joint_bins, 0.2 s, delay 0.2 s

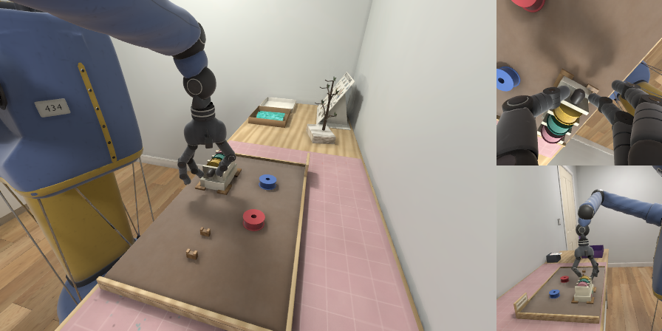R joints 113 8 -100 121 -67 15 -22, 515 162 93, -3 9 -100, -69 -72 -5, 53, tips 0 -28 172, 15 68 179, -15 28 181. Torso joints 563. Camera 934 -269 455, -48 73 -49, 83 56 3

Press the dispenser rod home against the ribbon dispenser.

135 137 133 129 124 139 123 214 128 117 128 128 142 128 128 142 128 128
